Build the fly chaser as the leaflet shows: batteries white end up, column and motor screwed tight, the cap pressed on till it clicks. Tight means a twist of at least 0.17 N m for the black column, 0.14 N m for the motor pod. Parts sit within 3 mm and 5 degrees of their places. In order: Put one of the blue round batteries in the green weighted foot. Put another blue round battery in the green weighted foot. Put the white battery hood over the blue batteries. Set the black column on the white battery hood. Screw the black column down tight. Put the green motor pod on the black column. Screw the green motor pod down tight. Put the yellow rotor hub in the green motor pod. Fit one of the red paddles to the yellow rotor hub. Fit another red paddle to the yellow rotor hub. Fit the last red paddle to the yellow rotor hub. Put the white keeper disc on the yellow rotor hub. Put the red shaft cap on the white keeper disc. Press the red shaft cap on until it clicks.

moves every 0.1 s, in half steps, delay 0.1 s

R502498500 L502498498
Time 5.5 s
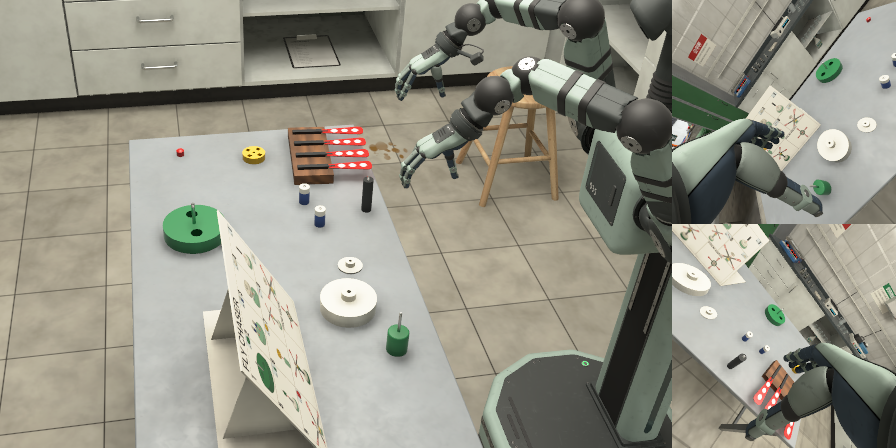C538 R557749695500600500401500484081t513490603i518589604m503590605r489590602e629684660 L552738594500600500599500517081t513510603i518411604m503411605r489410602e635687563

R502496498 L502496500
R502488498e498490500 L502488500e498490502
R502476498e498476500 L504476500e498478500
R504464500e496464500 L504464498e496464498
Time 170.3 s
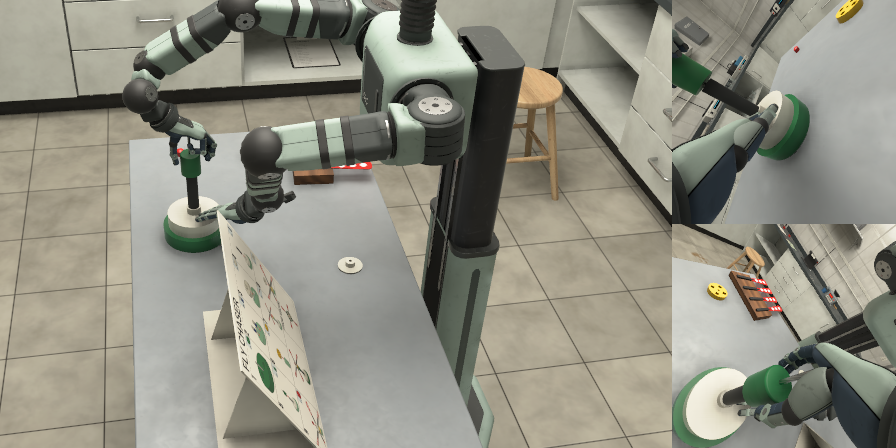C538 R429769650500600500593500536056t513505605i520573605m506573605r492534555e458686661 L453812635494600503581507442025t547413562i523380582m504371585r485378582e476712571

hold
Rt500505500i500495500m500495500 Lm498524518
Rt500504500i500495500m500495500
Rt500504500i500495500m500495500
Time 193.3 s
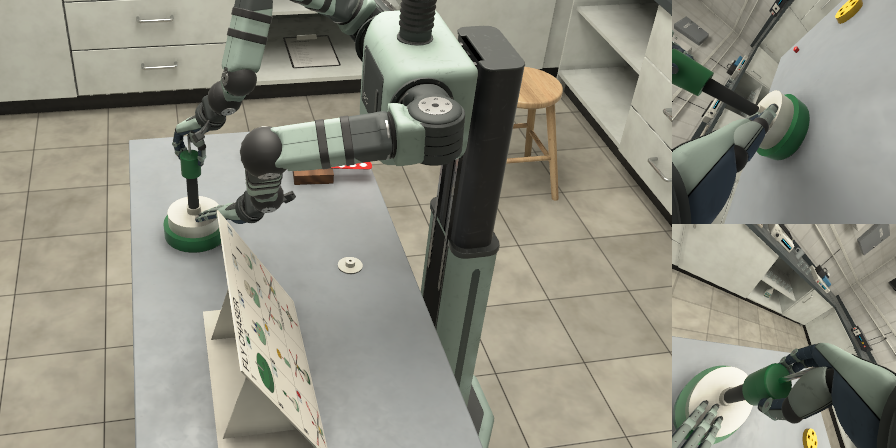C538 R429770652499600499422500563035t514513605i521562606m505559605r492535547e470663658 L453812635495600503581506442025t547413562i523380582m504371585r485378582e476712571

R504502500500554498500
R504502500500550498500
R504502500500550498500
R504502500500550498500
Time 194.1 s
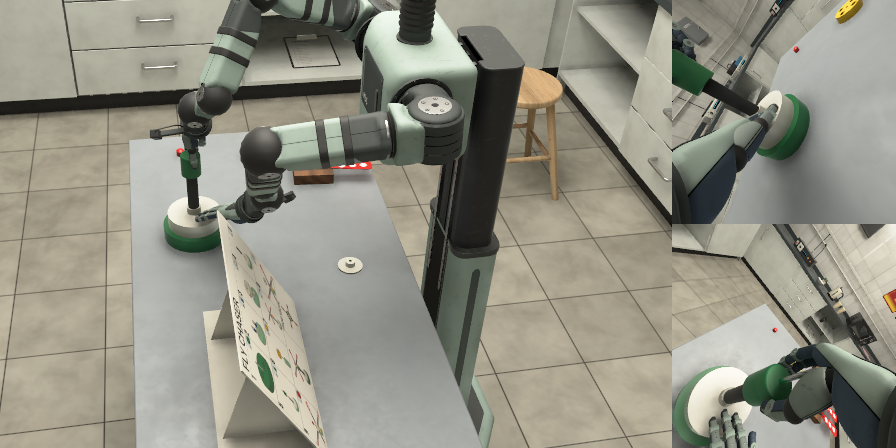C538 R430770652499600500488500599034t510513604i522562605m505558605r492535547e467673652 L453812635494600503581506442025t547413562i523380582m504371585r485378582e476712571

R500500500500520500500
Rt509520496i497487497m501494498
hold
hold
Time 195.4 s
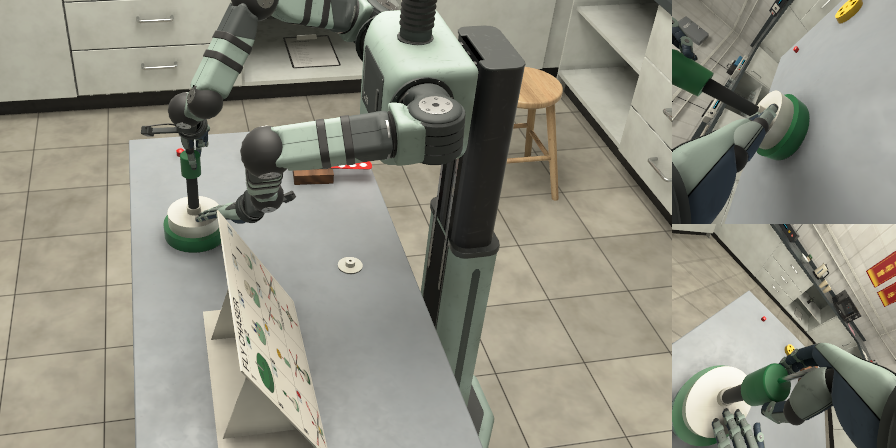C538 R430770652500600500504500600037t508512604i520563606m506559605r492536546e466675651 L453812635494600503581506442025t547413562i523380582m504371585r485378582e476712571

Rt501496500i500504500m500504500
Rt503493500i499508500m500511500r500499503
Rt503491500i499510500m500515500r500498505
R500500502t503495500i500507500m500511500r500498506
Rt502499500m500505500r500499505
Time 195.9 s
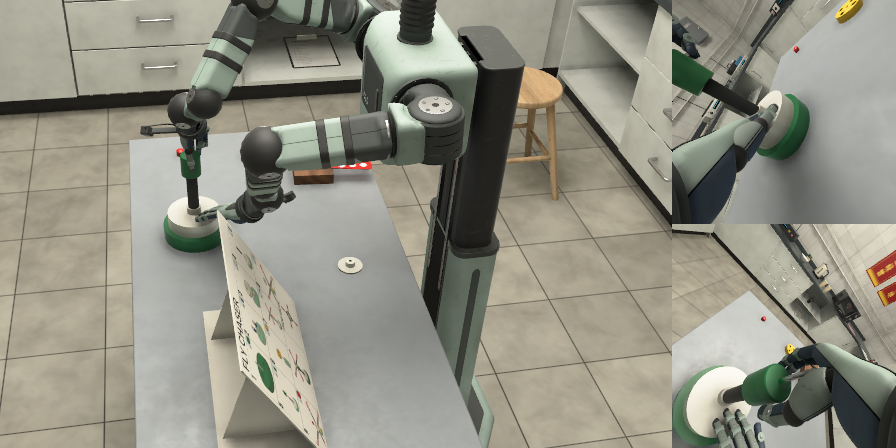C538 R430770652500600500504500600051t510506604i520570606m506568605r492535549e466675651 L453812635494600503581506442025t547413562i523380582m504371585r485378582e476712571

Rr500499504
Rr500500503
Lm498526520
R500502500500496500500
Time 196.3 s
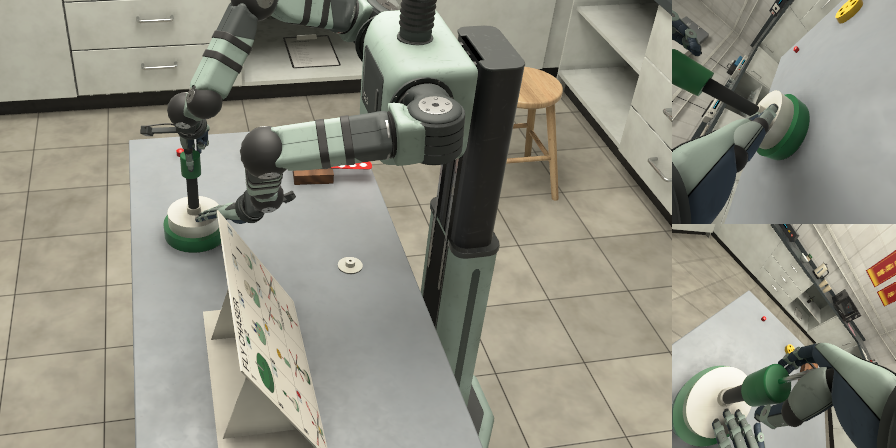C538 R430770652500600500504500600056t512505604i520573606m506574605r492534555e466675651 L453812635494600503581506442025t547413562i523380582m504371585r485378582e476712571

R498502500500486500500
R498500500500470500500
R498500502500448500500
R498500504500438500500
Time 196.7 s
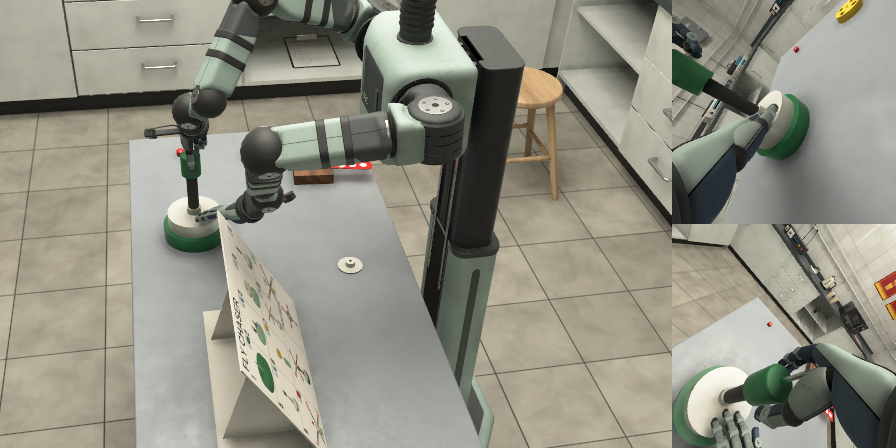C538 R429770652500600500489500599056t512505604i520573606m506574605r492534555e466674651 L453812635494600503581506442025t547413562i523380582m504371585r485378582e476712571

R500500502500448500500
R500500502498466500500
R500500500498484500500
hold
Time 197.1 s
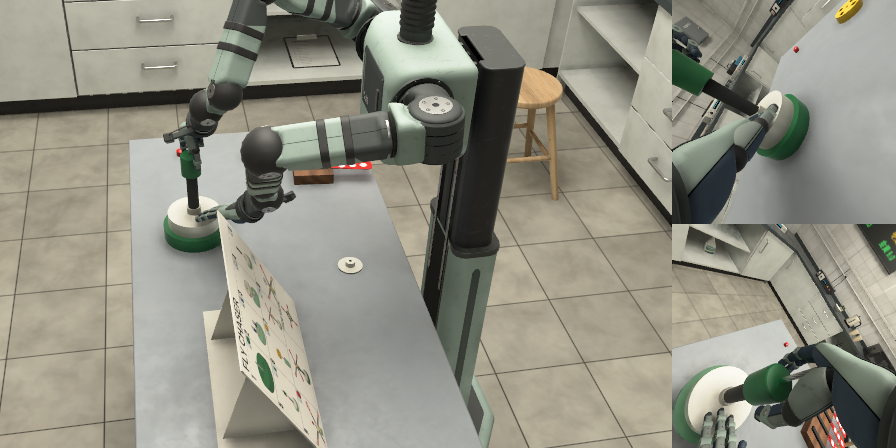C538 R429770652500600500457500590056t512505604i520573606m506573605r492534555e468668653 L453812635494600503581506442025t547413562i523380582m504371585r485378582e476712571

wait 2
Rt500504500i500499500m500498500
Rt500506500i500496500m500495500
Rt500506500
Rt500505500i500496500m500495500
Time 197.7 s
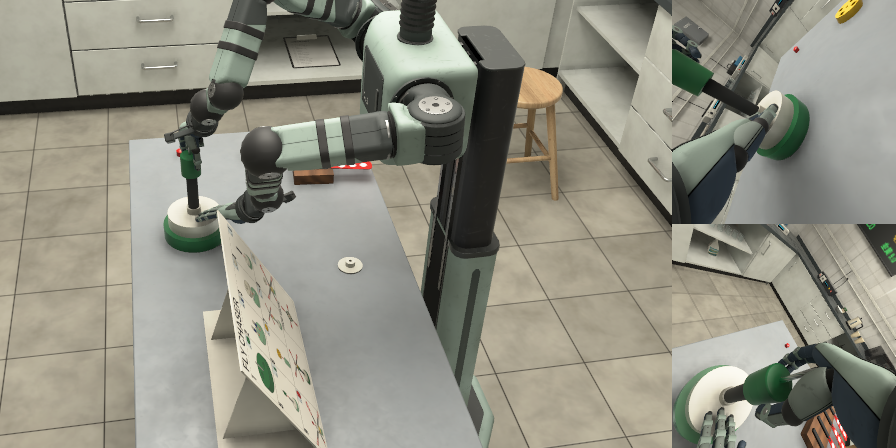C538 R429770652500600500457500590052t512507604i520572606m506572605r492534555e468668654 L453812635494600503581506442025t547413562i523380582m504371585r485378582e476712571

Rt500505500i500496500m500495500
Ri500496500m500495500
Rt500499500i500495500m500495500
Ri500494500m500495500
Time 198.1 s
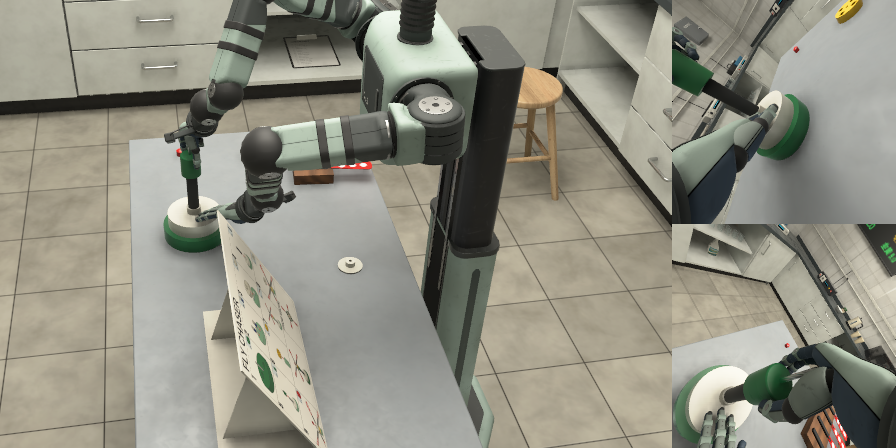C538 R429770652500600500457500590042t512512604i520567606m506565605r492534555e468668654 L453812635494600503581506442025t547413562i523380582m504371585r485378582e476712571

Ri500494500m500495500
Ri500499500m500495500
Rm500497500 Lm499526520
R500500500t501508500i499495499m500498499
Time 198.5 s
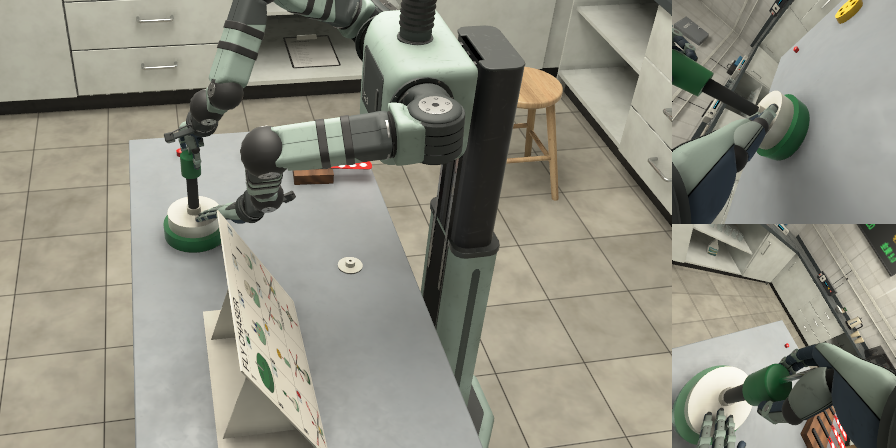C538 R429770652500600500457500590040t512510604i520564606m506560606r492534555e468668654 L453812635494600503581506442025t547413562i523380582m503371585r485378582e476712571

Rt501515498i499491498m499494498r500500498
Rt501516498i499491498
R500500500500502500500i499491499m500493498r500500497
R500500500500510500500m500493498
R500500500500520500500i499491498r500500498
R500500498500532500500r500500498
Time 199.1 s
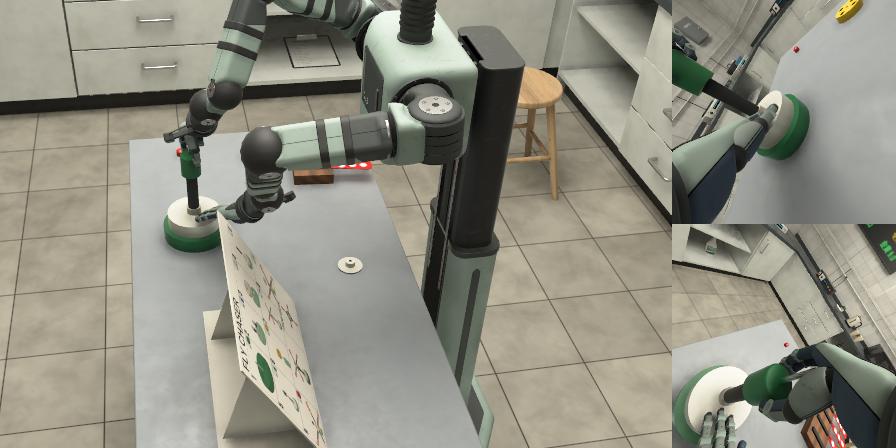C538 R429770652500600500459500591036t512512604i520562606m505559605r492534552e468668653 L453812635494600503581506442025t547413562i523380582m504371585r485378582e476712571

R500500498502542500500t503516498i499490498m500493498r500500498
R500500498502546500500t506518497i498490498m500492497r500500498
R502500498500544500500t508520496i498489498m500490497r500500498
R500500498500536500500t509520496r500500498
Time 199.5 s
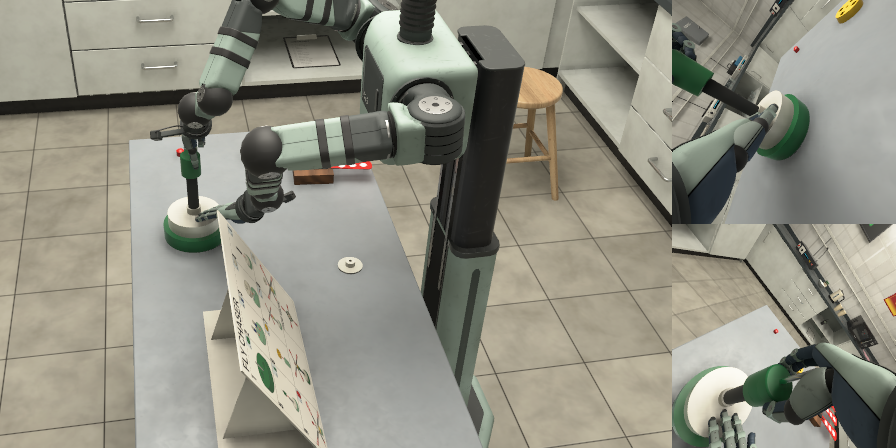C538 R429770652500600500485500599034t507513604i521562605m505559605r492534550e467673651 L453812635494600503581506442025t547413562i523380582m504371585r485378582e476712571

R500500500500524500500t510520496i498488497r500501498
R500500500500512500500
hold
Rt511520496r500501499
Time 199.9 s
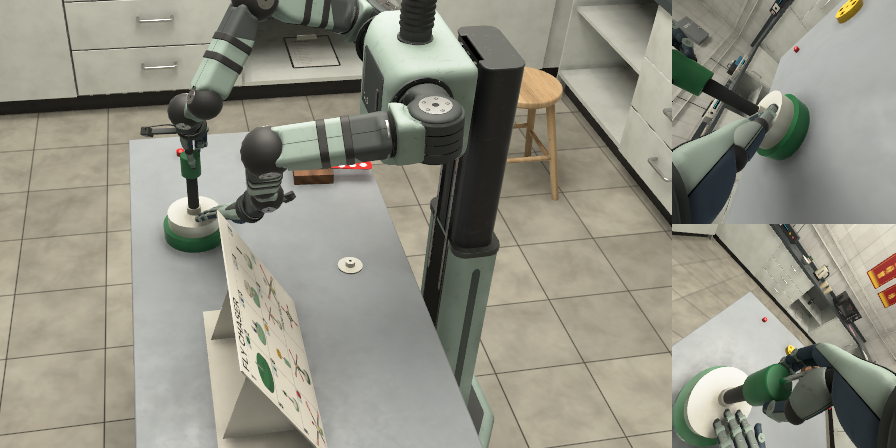C538 R429770652500600500503500600034t508514604i521562605m506559605r492535548e466676651 L453812635494600503581506442025t547413562i523380582m504371585r485378582e476712571

hold
Rt512520496
hold
hold
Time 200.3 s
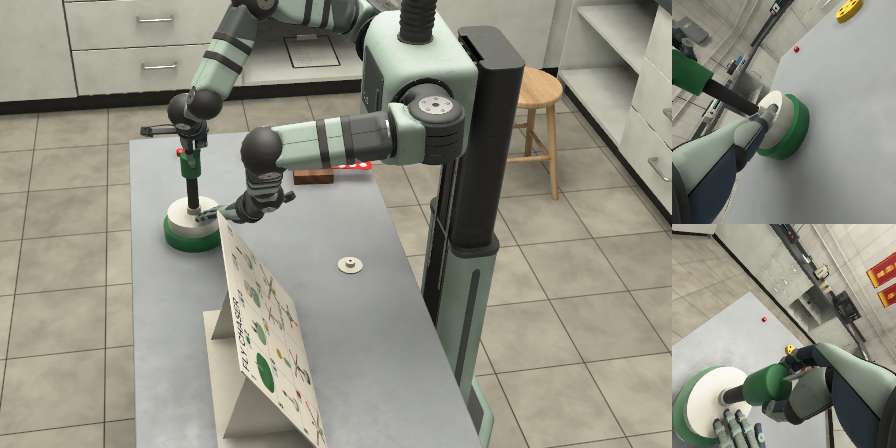C538 R430770652500600500503500600034t508514604i521562605m506559605r492536547e466676651 L453812635494600503581506442025t547413562i523380582m504371585r485378582e476712571

Rt508513498i498492499m499494498 L507516493
R498498500t502503500i499498500m500498500 L507508493
Rt499500500i500501500m500501500 L507492493
R498496500t500499500 L509478491
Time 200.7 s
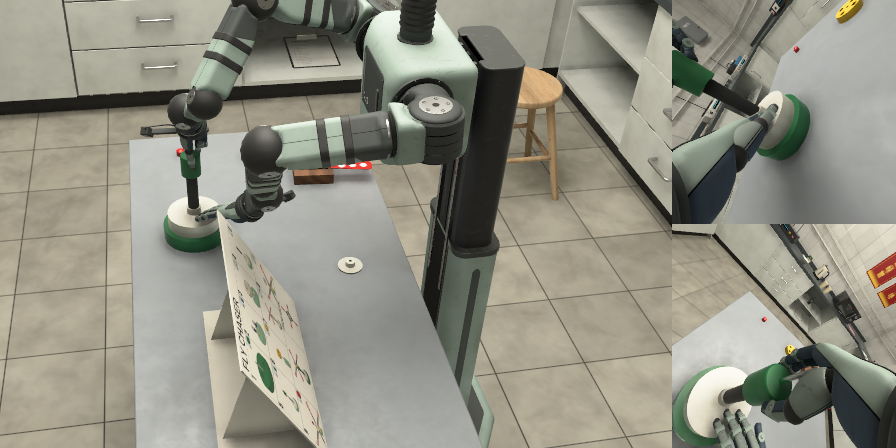C538 R429770652500600500503500600035t509513604i521562606m506559605r492536547e466676651 L453811635495600503581506442024t547413562i523380582m504372587r485378582e476711571

R500492500i500501500m500501500 L509462489m498523516
R502482500t502499500i500501500m500501500 L508448483495498493500m499518511e500458480
R502466500t502497500i500504500m500503500 L505436472496494496500
R504448500t503494500i500507500m500510499r500499503 L504432458498492498500m501486491
